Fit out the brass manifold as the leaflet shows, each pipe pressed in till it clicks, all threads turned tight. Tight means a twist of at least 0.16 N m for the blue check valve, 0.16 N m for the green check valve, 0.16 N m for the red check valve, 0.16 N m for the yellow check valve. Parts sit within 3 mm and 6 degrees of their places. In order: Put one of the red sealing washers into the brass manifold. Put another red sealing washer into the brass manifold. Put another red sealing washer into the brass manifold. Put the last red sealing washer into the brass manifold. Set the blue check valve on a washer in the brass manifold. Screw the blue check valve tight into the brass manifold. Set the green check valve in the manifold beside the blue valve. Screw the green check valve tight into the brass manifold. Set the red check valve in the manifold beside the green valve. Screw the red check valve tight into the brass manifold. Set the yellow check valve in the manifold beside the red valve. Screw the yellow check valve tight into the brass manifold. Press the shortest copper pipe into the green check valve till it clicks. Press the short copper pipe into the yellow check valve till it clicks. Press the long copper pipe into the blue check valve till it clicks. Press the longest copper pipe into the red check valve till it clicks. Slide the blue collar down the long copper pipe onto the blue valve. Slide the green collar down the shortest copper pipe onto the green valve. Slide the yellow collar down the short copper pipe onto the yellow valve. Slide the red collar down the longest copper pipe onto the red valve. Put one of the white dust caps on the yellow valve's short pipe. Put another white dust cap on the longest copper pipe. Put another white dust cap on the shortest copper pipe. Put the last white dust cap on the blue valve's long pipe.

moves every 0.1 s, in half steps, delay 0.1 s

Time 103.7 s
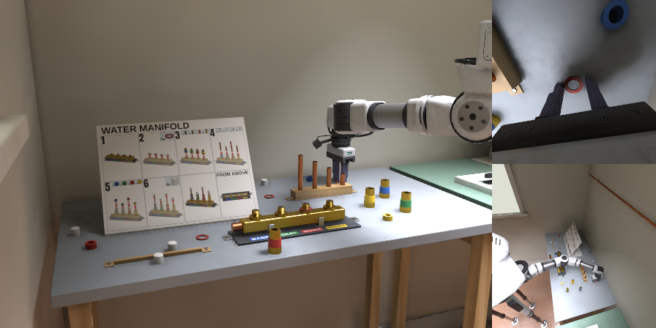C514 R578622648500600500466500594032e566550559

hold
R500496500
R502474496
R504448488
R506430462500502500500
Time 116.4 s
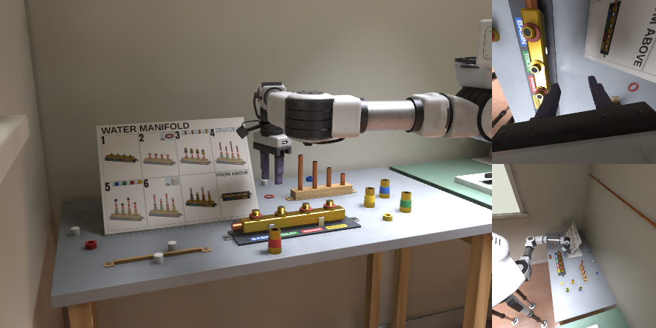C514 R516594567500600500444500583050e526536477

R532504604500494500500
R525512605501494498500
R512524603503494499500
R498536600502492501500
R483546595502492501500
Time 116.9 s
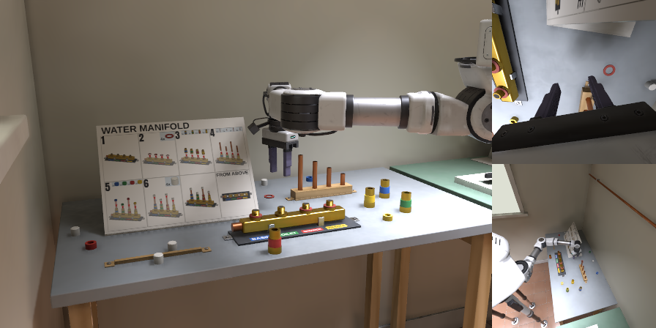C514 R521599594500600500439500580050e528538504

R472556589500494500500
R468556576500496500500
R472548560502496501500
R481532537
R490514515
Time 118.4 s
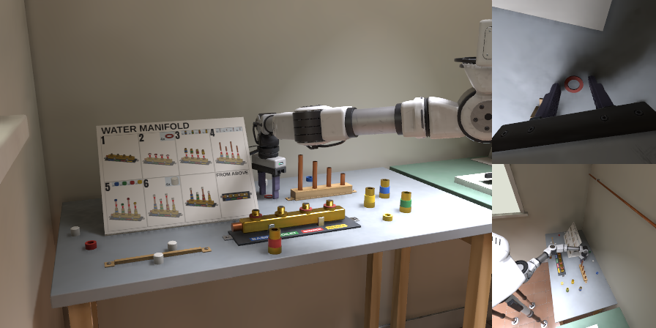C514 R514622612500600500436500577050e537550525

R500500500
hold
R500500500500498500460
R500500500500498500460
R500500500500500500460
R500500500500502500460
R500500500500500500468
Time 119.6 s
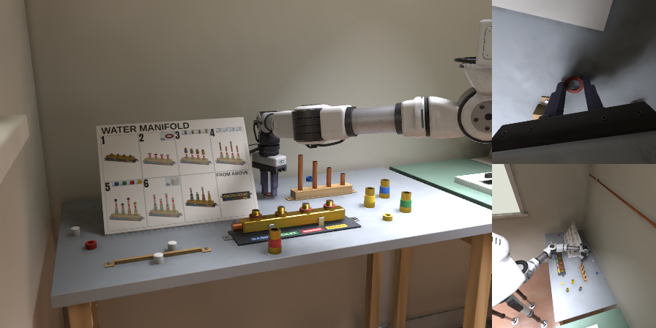C514 R515617611500600500436500577031e534547521

R527456408500506500500e462476399
R530466397498508499500e468480391
R532474393498508499500e477490392
R531478392498508499500e485492393
R526480392498508499500e491486394
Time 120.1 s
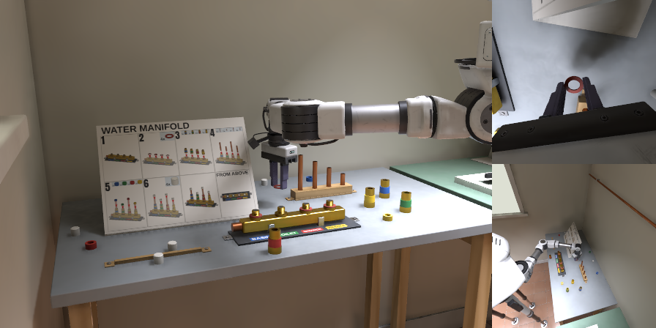C514 R523607586499600501441499580031e527543492

R522482390498508499500e498490394
R512482389498506499500e505492393
R498480389499506497500e513486392
R481484392499508497500e518486395
R461484397498508499500e522488404
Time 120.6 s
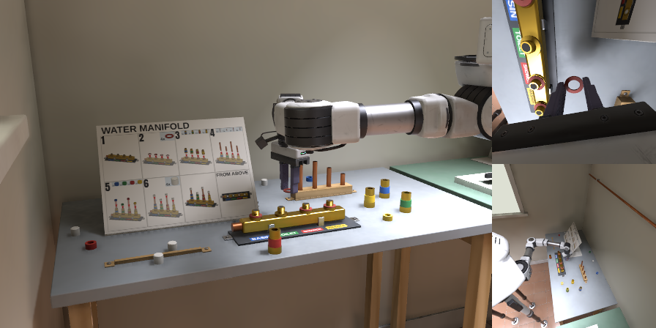C514 R526602560499600501445499584031e527540469

R453486411498506499500
R458488429498504499500
R472494454
R485496481499502502500
hold
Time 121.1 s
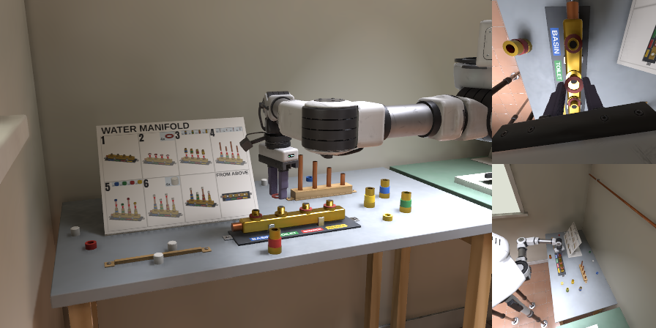C514 R516599539500600500450500586031e533538450

R500500500
hold
R505510503
R516526508
R519534512
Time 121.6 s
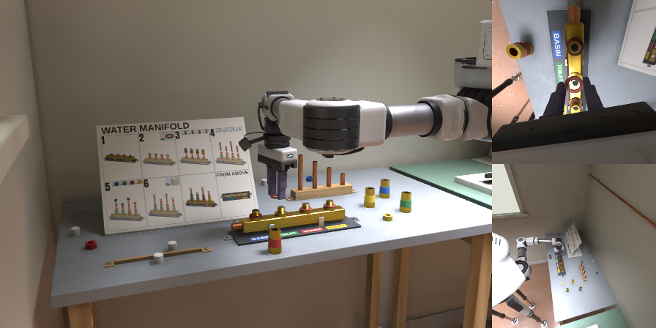C514 R517600539500600500450500587031e533539450

R512532506
R504526502
R500520500
R500520500
R500522500
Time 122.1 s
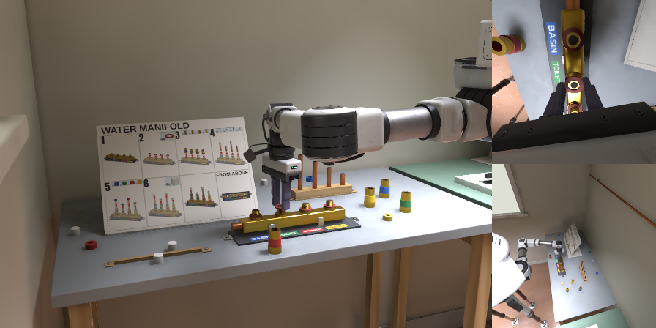C514 R519607540500600500450500587031e533542451

R500518500
hold
hold
R500502500500500500519
hold
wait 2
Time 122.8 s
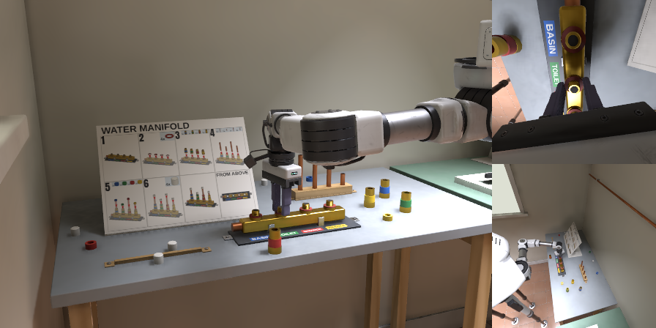C514 R519610540500600500450500587031e533543451

hold
hold
R502496501
R503472504
R508450506500502500500
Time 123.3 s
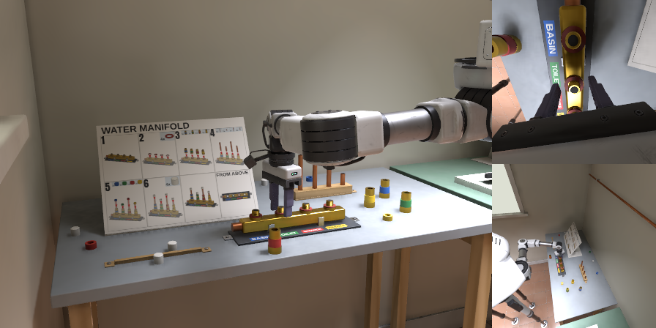C514 R519609540500600500450500587050e532542451

R534446526500508500500
R561458547500516500500e484486539
R578474562500522500500
R583488565498524499500
R585498566498524499500
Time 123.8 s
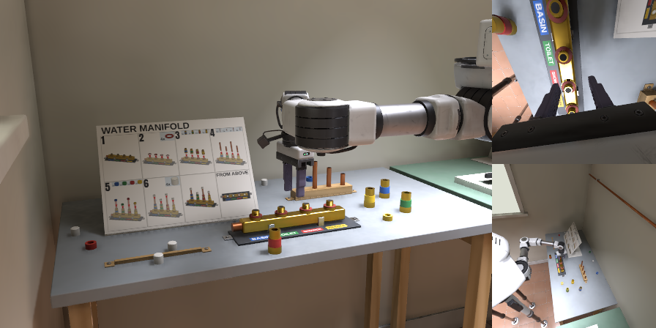C514 R532599551499600500461500592050e529538463

R585502566501526498500
R583502565501526498500
R583502565500526500500
R585504566500524500500e496508592
R585504566503524499500e502510593
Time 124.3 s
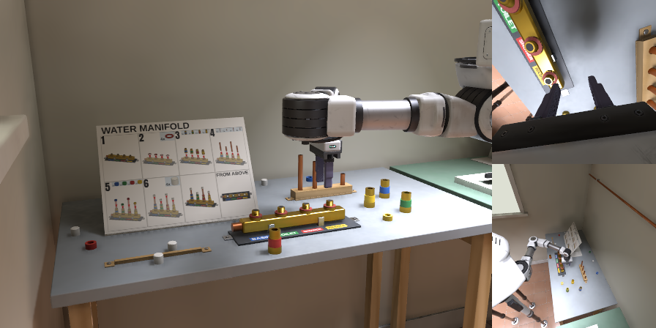C514 R555599568500600499484501599050e526538486

R585502566503526499500e507506596
R585502566500526500500e513502599
R585504566500526500500e521506603
R583504565500526500500
R583502565501524498500
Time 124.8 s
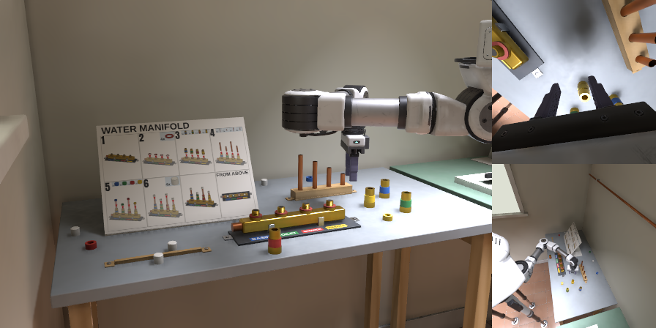C514 R577600586500600500507500600050e530539512

R585502566501524498500
R585504566500526500500
R582504564502526501500
R567502552503520499500
R552500540501514498500
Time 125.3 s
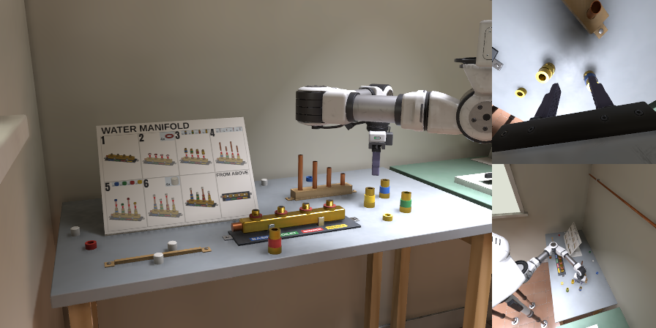C514 R599601603500600500530500596050e542539536

R528500521500508500500
R510500507
hold
hold
hold
R501522498
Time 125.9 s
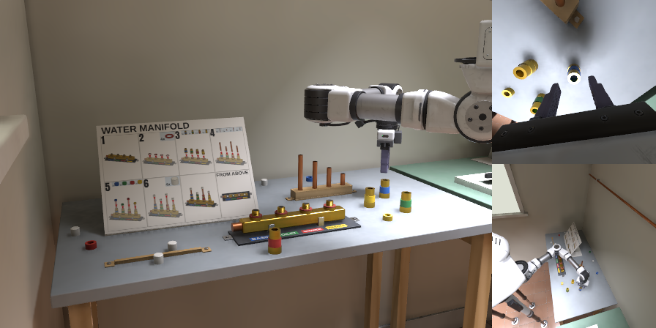C514 R604601607500600500534500594050e545539539

R504542497
R504550497
R503544499
R501540498e501528498
R500536500
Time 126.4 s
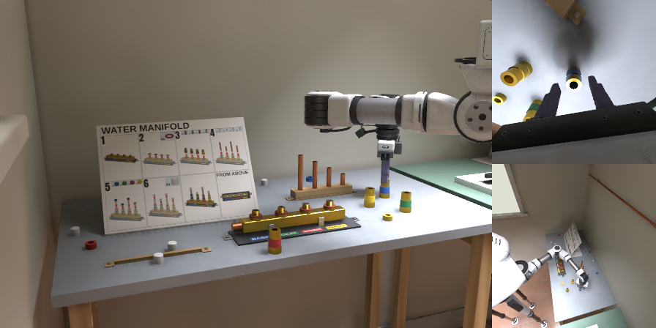C514 R605611607500600500534500594050e545545539

R500534500
R500532500
hold
R500506500
hold
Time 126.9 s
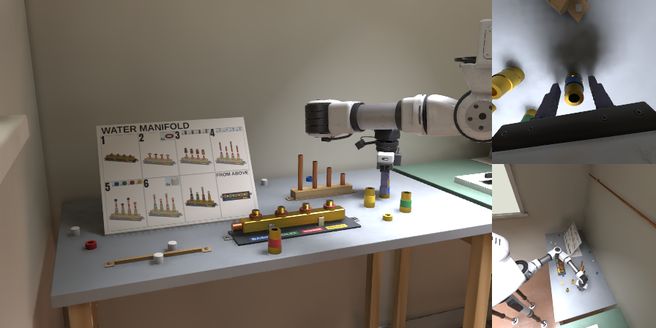C514 R605618607500600500534500594050e545548539

hold
R500500500500500500460
R500500500500500500460
R500500500500500500460
R500500500500500500460
R500500500500500500470
hold
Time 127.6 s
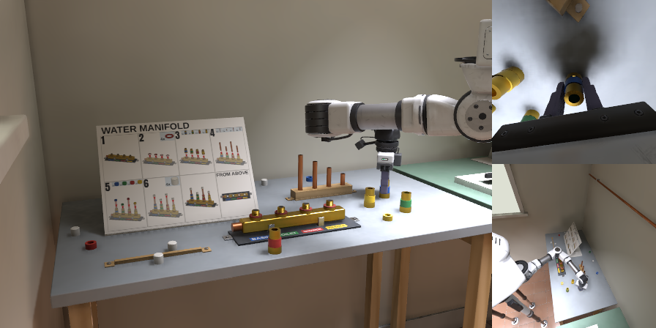C514 R605618607500600500534500594030e545548539

R496486498
R490458497
R470444493500478500500
R441448488500438500500
R421464484501408498500
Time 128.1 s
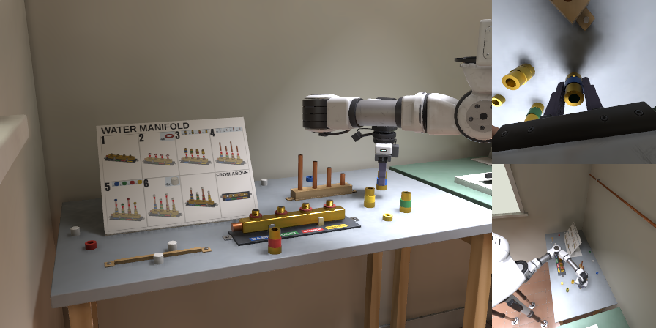C514 R598609605500600500515500599030e542543535

R413476482500398500500
R412484480498398499500e467500441
R413488476498396499500e470506440
R415490468500396500500
R416490462499396502500
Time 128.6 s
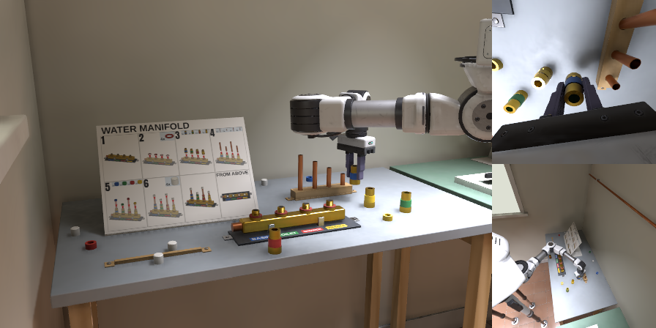C514 R575604599500600500428500570030e533543519

R419488456500398500500
R422490451500398500500
R424490447500396500500
R426490447500396500500
R430488444498396499500e488500427
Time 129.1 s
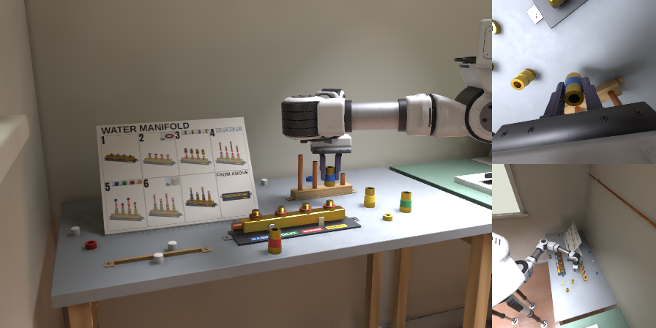C514 R555602586500600501402500482030e527541499

R431490442498396499500e493504431
R430490439498396499500
R430490439500398500500
R433490439499398502500
R433488437499396502500
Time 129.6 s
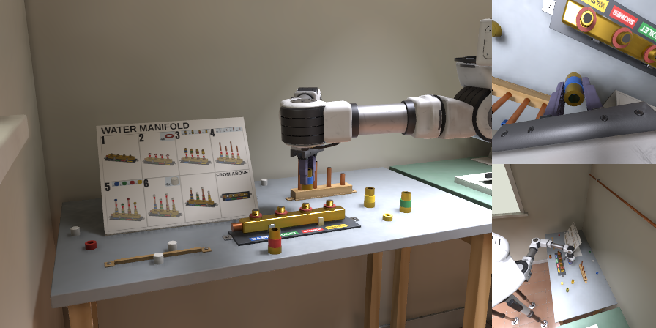C514 R536599570500600500457500410030e526541480

R433488437500396500500
R433490437500396500500e509502439
R433490437498396499500
R434490435498396499500
R433488437500398500500
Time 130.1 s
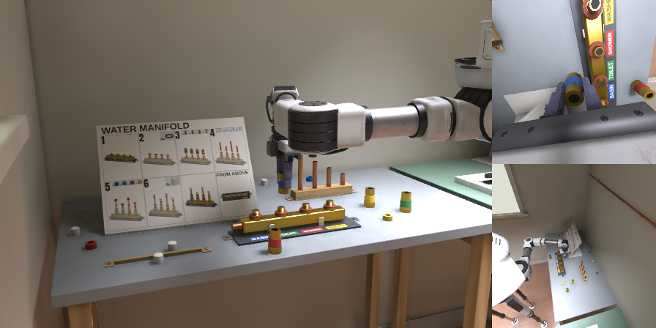C514 R519596553500600500549500413030e529540463

R435490438500398500500
R441490443500406500500
R452492453500424500500e510504471
R468494470500450500500e506506483
R485498486500478500500e502498492
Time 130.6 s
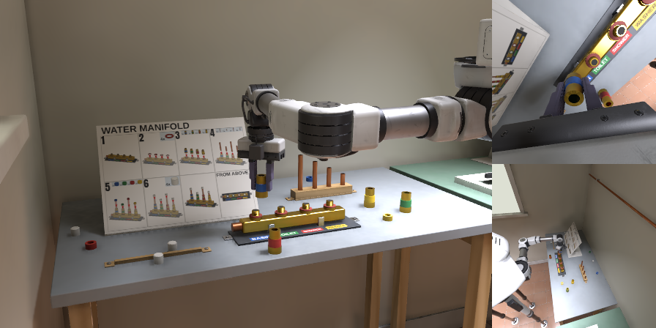C514 R505594540500600500594500467030e531540454

hold
hold
R501496503500500500500
R502500501
hold
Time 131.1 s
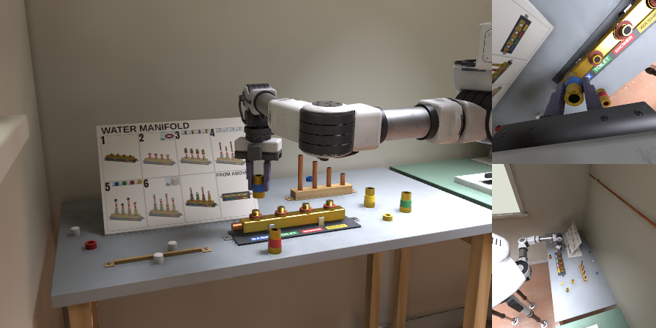C514 R505594540500600500596500472030e532540453

R495508493
R489522481
R488532476
R491532482
R496524491
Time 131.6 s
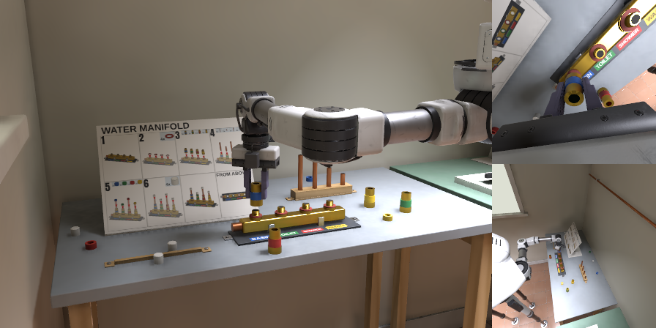C514 R503600536500600500596500472030e533542450

R499518497
R498512499
R500510500
R500508500
hold
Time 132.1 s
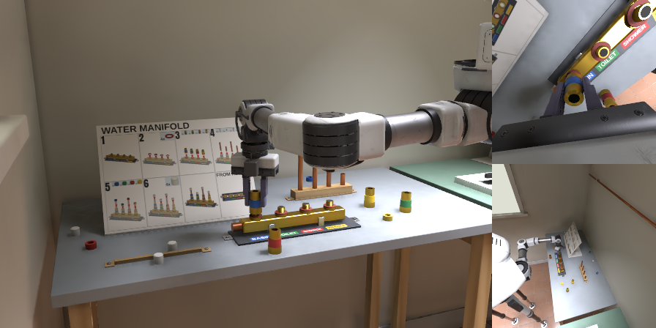C514 R502603535500600500596500472030e533544450

hold
R500506500500544500500
R500506500500590500500
R500506500499612502500
R500506500499614502500
R500506500500612500500
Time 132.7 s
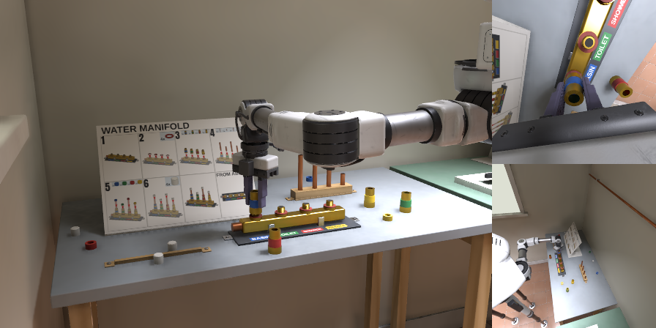C514 R502603535500600500562500421030e533542450

R500506500500612500500e501506498
R500506500502614501500
R500506500502614501500
R500506500502614501500
R500506500502612501500
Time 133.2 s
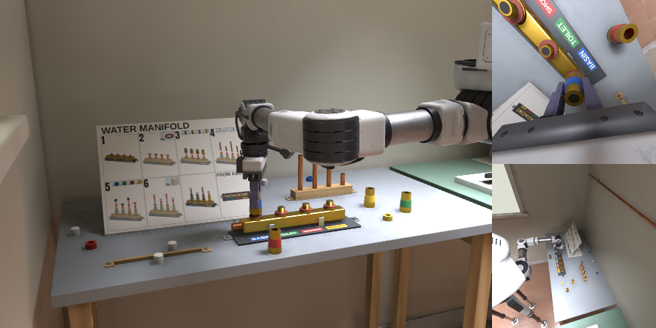C514 R502603535500600500466500406030e533542450

R500506500502612501500
R500506500500614500500
R500506500500614500500
R500506500500614500500
R500506500500612500500e501508498
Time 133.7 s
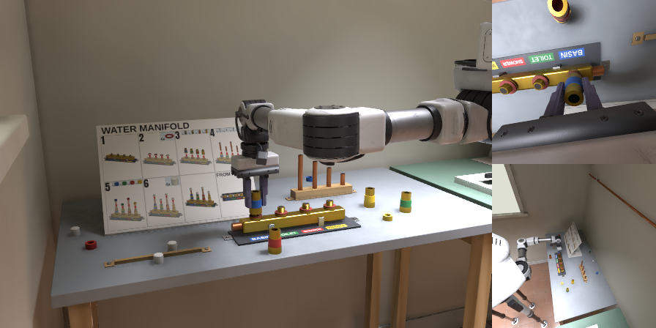C514 R502603535500600500404500470030e533541450

R500506500502612501500
R500506500502614501500
R500506500500614500500
R500506500499614502500
R500506500499614502500
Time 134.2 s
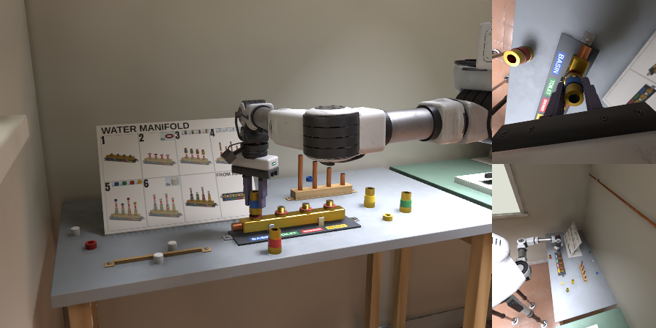C514 R502603535500600500425500566030e533541450

R500506500500612500500
R500506500500612500500
R500506500500614500500
R500506500500614500500e501504498
R502506501502612501500
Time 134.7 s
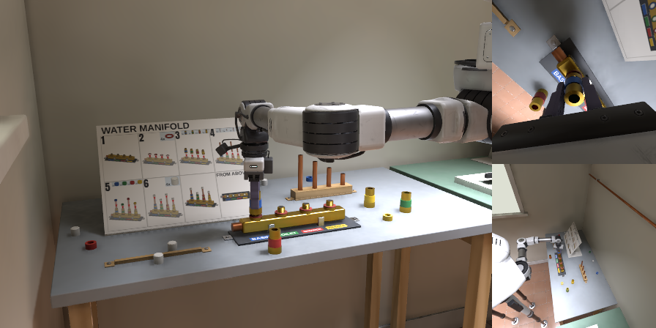C514 R502603535500600500527500596030e533540450

R502506501502606501500
R500506500500568500500
R500506500500526500500
hold
R500506500500502500500
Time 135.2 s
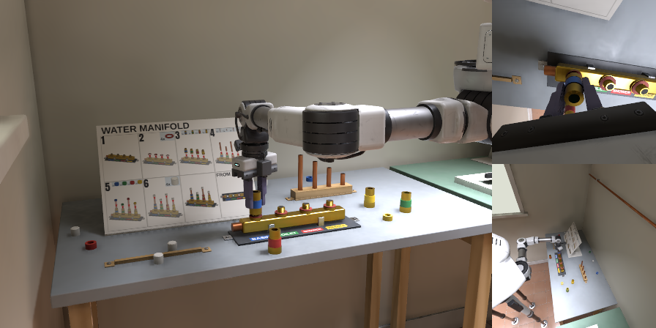C514 R502603535500600500577500564030e533540450

hold
hold
R500506500500500500510
hold
hold
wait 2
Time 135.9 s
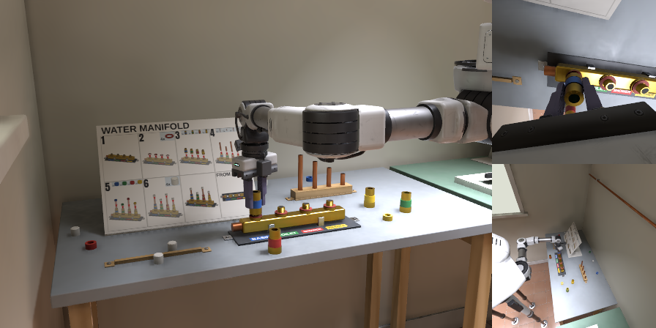C514 R502604535500600500577500564039e533540450

hold
R500498500500492500500
R500500500500454500500
R500500500500414500500e499504497
R500500500500392500500
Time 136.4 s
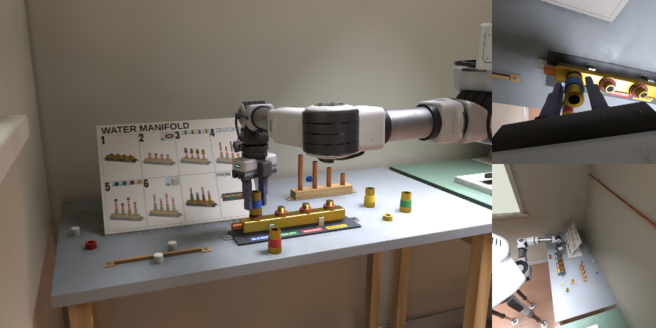C514 R502604535500600500561500579040e533540450

R500498500500388500500
R500498500500386500500
R502500501500386500500
R500500500501386498500
R500500500501388498500
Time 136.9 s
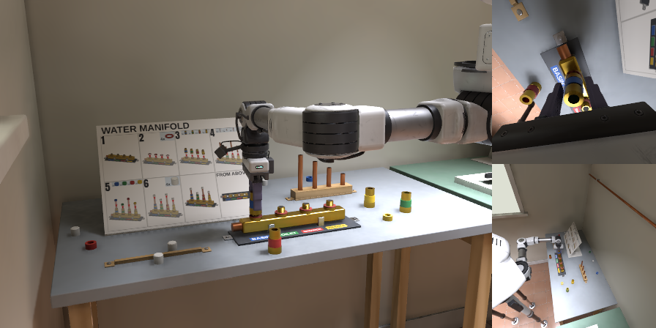C514 R502604535500600500464500593040e533539450

R500500500500388500500
R500500500500388500500
R500500500500386500500
R501500498500386500500
R500500500500388500500
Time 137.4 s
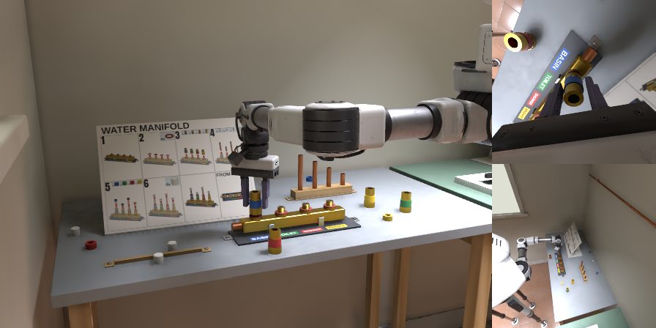C514 R502604535500600500401500517040e533538450

R500500500501388498500
R500500500501386498500
R500500500500386500500
R500500500500388500500
R500500500500388500500
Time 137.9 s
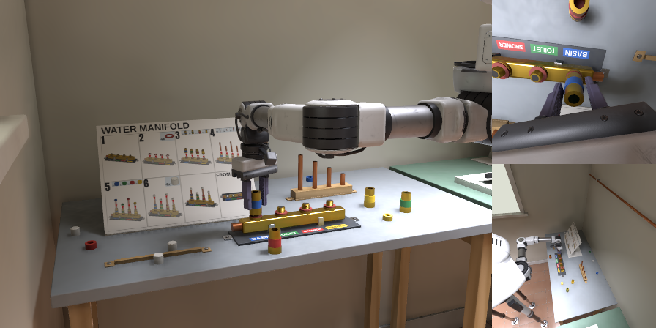C514 R502604535500600500435500424040e533537450

R500500500500386500500
R500498500500386500500
R500498500500388500500
R500500500501388498500
R500500500501386498500
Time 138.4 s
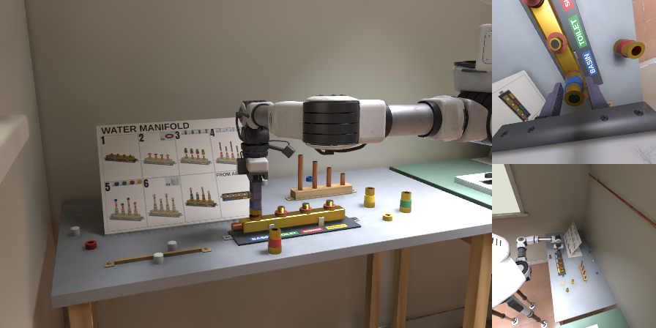C514 R502603535500600500522500402040e533536450

R500500500500386500500
R500500500498388499500
R500500500500396500500
R500498500500432500500
hold
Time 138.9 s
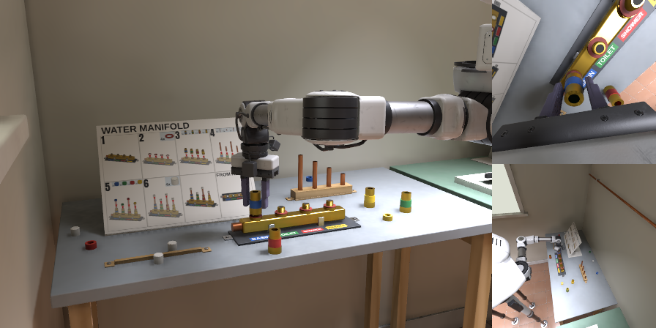C514 R502604535499600500596501473040e533534450

R500500500
hold
R500502500500500500460
R500500500
hold
hold
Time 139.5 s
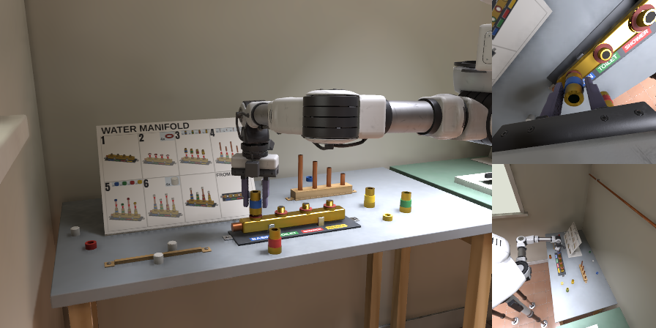C514 R502603535500600500598500478030e533534451

R500500500500508500500
R500500500500546500500
R500500500500588500500
R500500500500608500500
R500500500500612500500
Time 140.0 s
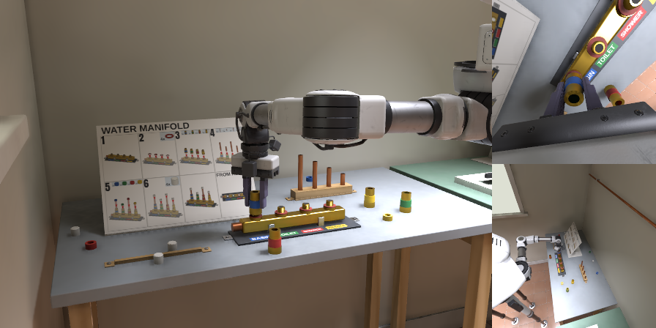C514 R502604535500600500580500440030e533534451

R500500500500614500500
R500500500500614500500
R500500500500612500500
R500500500500612500500
R500500500502614501500
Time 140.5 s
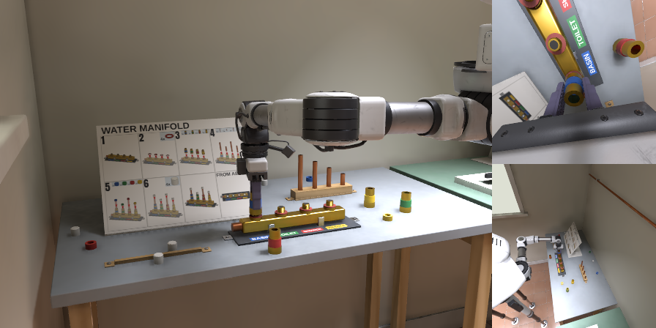C514 R502604535500600500490500401030e533535451

R500500500502614501500e500508500
R500500500500614500500
R500500500502614501500
R500500500502614501500
R500500500500612500500
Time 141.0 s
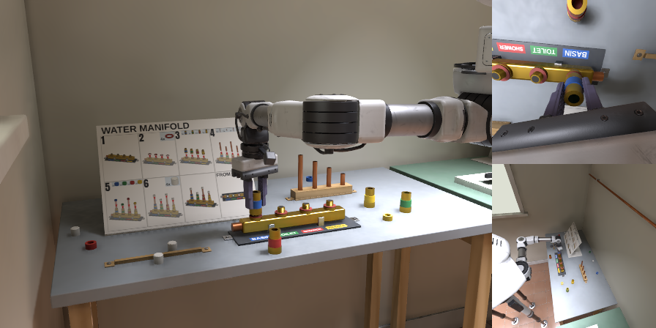C514 R502604535500600500409500459030e533536450

R500500500500612500500
R500500500502614501500
R500500500502614501500
R500500500502614501500
R500500500500614500500
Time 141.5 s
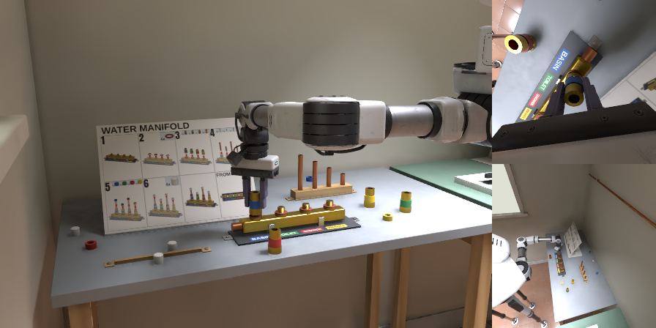C514 R502604535500600500418500557030e533537450

R500500500502612501500
R500500500502612501500
R500500500501614503500
R500500500502614501500
R500500500500614500500
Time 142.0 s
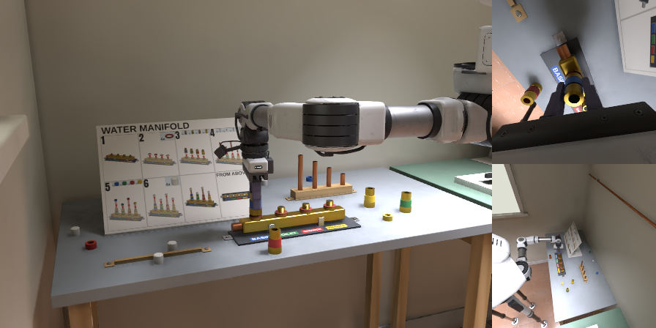C514 R502604535500600500507500600030e533537450

R500500500500612500500
R500500500502606501500
R500500500500568500500
R500500500500526500500
hold
